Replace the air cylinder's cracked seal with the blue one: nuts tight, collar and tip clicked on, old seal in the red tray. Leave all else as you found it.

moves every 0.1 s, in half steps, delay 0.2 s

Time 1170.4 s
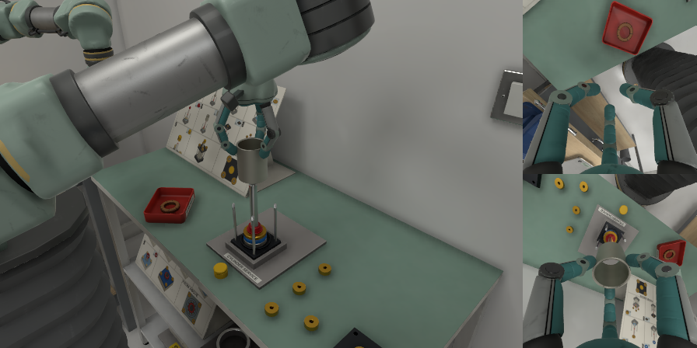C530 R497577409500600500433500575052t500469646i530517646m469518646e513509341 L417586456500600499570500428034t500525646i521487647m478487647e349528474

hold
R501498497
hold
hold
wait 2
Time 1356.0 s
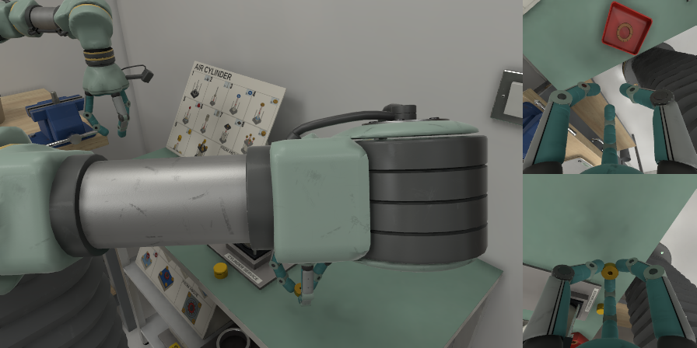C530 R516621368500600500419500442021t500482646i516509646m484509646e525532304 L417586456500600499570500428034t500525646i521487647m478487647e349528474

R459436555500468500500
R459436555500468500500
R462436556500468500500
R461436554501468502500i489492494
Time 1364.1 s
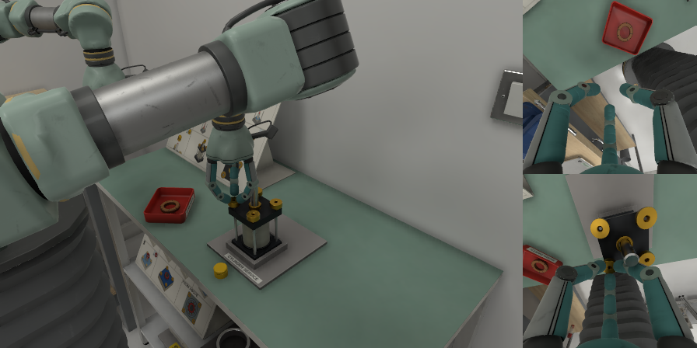C530 R486604410500600500499500400015t500484646i514508646m487508646e512521349 L417586456500600499570500428034t500525646i521487647m478487647e349528474

R500508496500614500500m498499501
R500508496500626500500m497499501
R501508497500628500500t500499501i500502501
R503506496500622500500m496499502e503520501
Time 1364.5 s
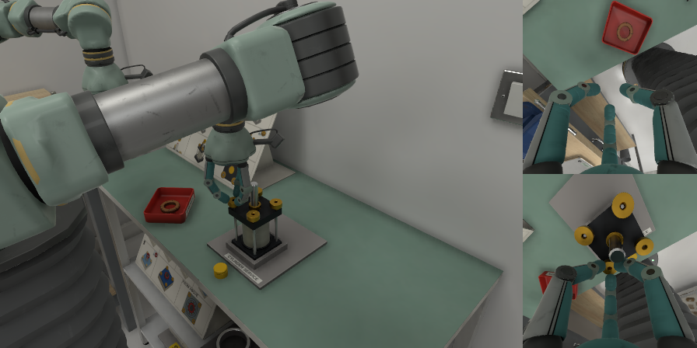C530 R486604410500600500444500417015t500484646i514507646m488509646e513523348 L416586456500600499570500428034t500525646i521487647m478487647e349528474

R500498496500584500500
R500490496499536498500i501502501
R500488496500472500500m496499502
R501490497500420500500m499499500
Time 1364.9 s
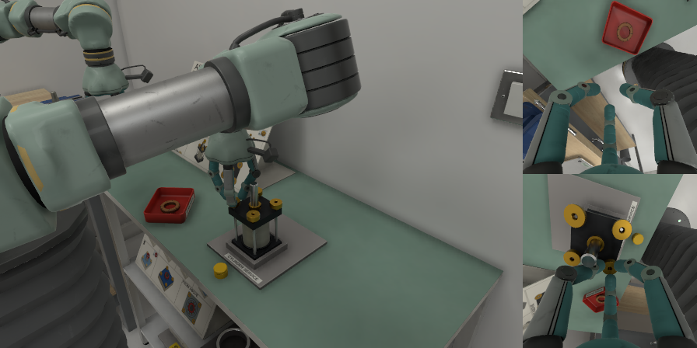C530 R486604410500600500409500458018t500483647i514509647m485508647e514524348 L417586456500600499570500428034t500525646i521487647m478487647e349528474

R500494496500388500500i500499500m501500500
R498496496500376500500t500501499m502501499
R498496496500374500500
R499498498500380500500m501500499
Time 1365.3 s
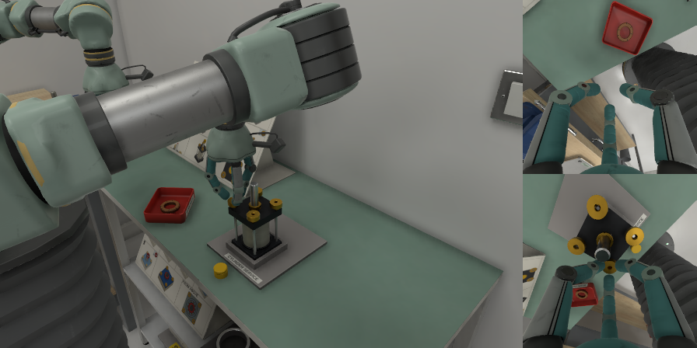C530 R486603410500600500447500415018t500483647i515509647m485508647e513522348 L417586456500600499570500428034t500525646i521487647m478487647e349528474

R501508497501416502500
R501516497501464502500
R501516497500530500500
R500508496500582500500
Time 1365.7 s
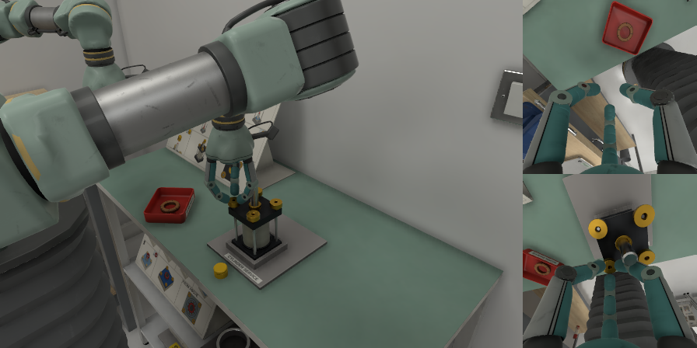C530 R486604410500600500499500400017t500484646i515508647m486508646e513521349 L417586456500600499570500428034t500525646i521487647m478487647e349528474

R500506496500616500500t500499501
R500506496500626500500
R501506497499630498500t500499501i499500499m499499501
R500504496499622498500t500498501
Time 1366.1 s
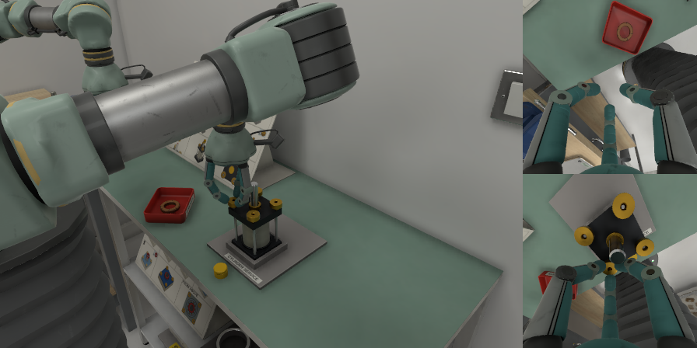C530 R486605410500600501444500417017t500484646i515508647m486509646e513523348 L416586456500600499570500428034t500525646i521487647m478487647e349528474

R500496496500586500500
R500488496500538500500i499500500m499498501
R501486497500472500500
R501488497500420500500
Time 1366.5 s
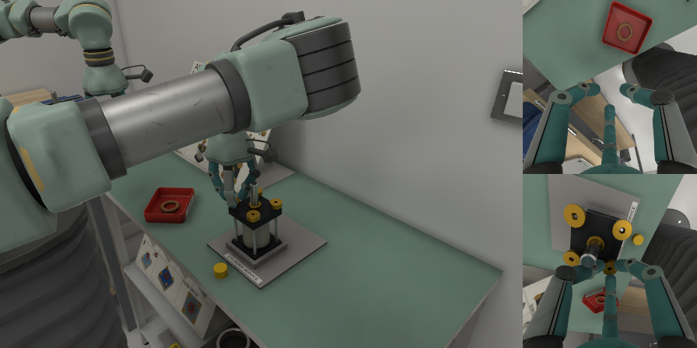C530 R486604410500600500409500458018t500483647i515508646m485509647e514525347 L417586456500600499570500428034t500525646i521487647m478487647e349528474

R498494496500388500500t500501499
R498496496500378500500m501500499
R498498496500374500500
R501498497501380502500
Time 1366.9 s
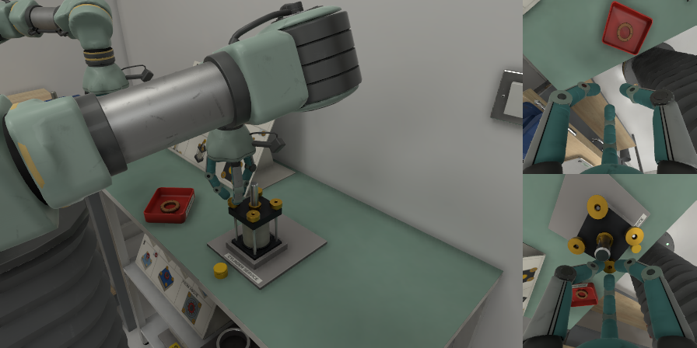C530 R486603410500600500447500415017t500483646i514508646m485507647e513522348 L417586456500600499570500428034t500525646i521487647m478487647e349528474

R501508497500416500500m500501500
R501516497500464500500
R498514496500530500500e500512504
R500508496500582500500e503516501
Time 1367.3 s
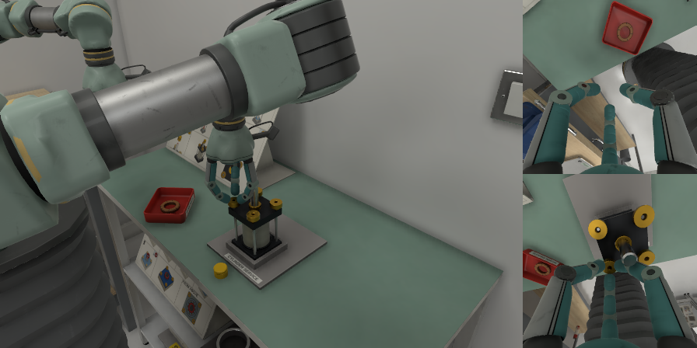C530 R486604410500600500499500400016t500484646i514508646m486508646e513521349 L417586456500600499570500428034t500525646i521487647m478487647e349528474

R501508497500616500500m498500501e503518501
R501508497500626500500
R503508496500630500500t500500501m497500502
R503506496500622500500i499501500
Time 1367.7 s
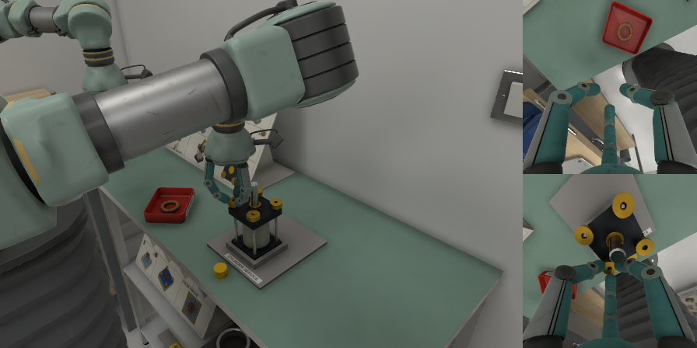C530 R486605410500600500444500417016t500484646i515508646m488509645e513523348 L416586456500600499570500428034t500525646i521487647m478487647e349528474

R502496495500586500500t500503499i495498498m501497500
R500488496499538498500t500504498i493496497m504496498
R500488496499474498500t500505498i492496497m505495498
R501490497500420500500
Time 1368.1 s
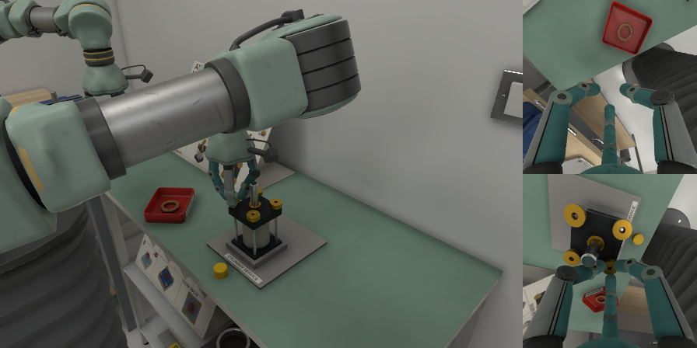C530 R486604410500600501409500458013t500486646i512507646m487508646e514525347 L417586456500600499570500428034t500525646i521487647m478487647e349528474

R500494496500388500500t500496502i504503502m497502502
R499496498500376500500t500495502
R499496498500374500500m495503502
R499500498501380502500
